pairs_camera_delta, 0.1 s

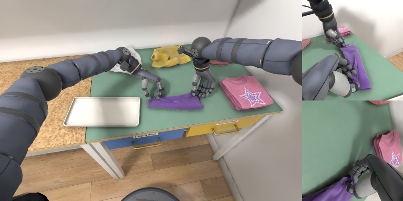R 210 -34 678, -20 90 39, 76 -10 64, 21, tips 15 29 124, 21 65 125, 4 65 125, -13 65 122, -27 67 109. L 12 -17 666, 14 91 40, -99 13 5, 21, tips 15 -29 125, 21 -64 126, 4 -65 125, -13 -65 122, -28 -67 109. Base. Head 5 52. Camera 1345, 0 -62 -79

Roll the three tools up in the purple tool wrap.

R: position x=+0 y=-3 z=-1 rotation rx=+0.2 ry=+0.1 rz=+0.2 grip=+1 thumb thumb_x=+0 thumb_y=+0 thumb_z=+0 middle middle_x=+0 middle_y=+0 middle_z=+0 ring ring_x=+0 ring_y=+0 ring_z=+0 little little_x=+0 little_y=+0 little_z=+0 | L: position x=-1 y=-3 z=+0 rotation rx=+0.3 ry=+0.0 rz=+0.0 thumb thumb_x=+0 thumb_y=+0 thumb_z=+0 index index_x=+0 index_y=+0 index_z=+1 middle middle_x=+0 middle_y=-1 middle_z=+0 ring ring_x=+0 ring_y=+0 ring_z=+0 little little_x=+1 little_y=+0 little_z=+0 | base forward=+0 left=+0 turn_left=+0.0
